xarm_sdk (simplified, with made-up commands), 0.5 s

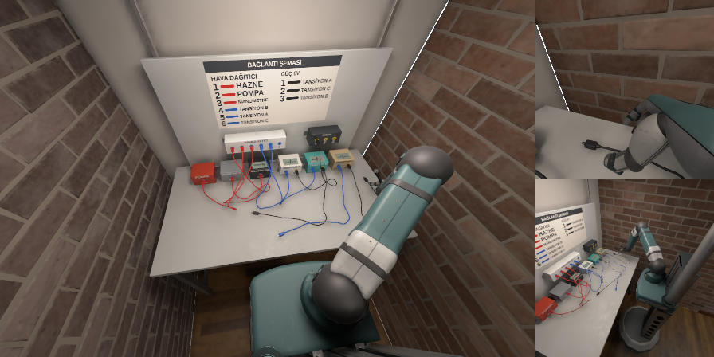R 533 -486 68, 66 0 -75, 0 -100 0, 39, tips 16 9 124, 15 84 125, 6 44 74. Base. Head -7 50. Camera 17 163 811, 64 -8 -77, -12 -99 0
arm.set_servo_cartesian([532.8, -486.5, 67.9, 179.9, -41.1, 0.1])
arm.set_gripper_position(348)
arm.move_thumb(15.5, 9.4, 124.0)
arm.move_index(15.0, 83.8, 125.3)
arm.move_middle(6.5, 43.8, 73.9)
base.move(0.0, 0.0, 0.0)
head.move(-6.8, 50.1)

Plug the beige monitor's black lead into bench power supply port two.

arm.set_servo_cartesian([540.6, -485.7, 56.5, 179.9, -41.2, 0.7])
arm.set_gripper_position(309)
arm.move_thumb(15.5, 14.4, 124.0)
arm.move_index(15.0, 78.8, 125.3)
arm.move_middle(6.5, 44.0, 73.2)
